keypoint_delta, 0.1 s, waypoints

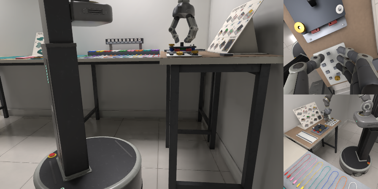R 220 -24 1056, 0 100 0, 85 0 -52, 38, tips 0 -32 176, 30 29 178, 0 29 179, -30 29 178. Base. Camera 909, -1 26 97, 100 2 0

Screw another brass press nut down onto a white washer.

R510500430489500455511500545t500499500i500500500m500500500r500500500 B500500500
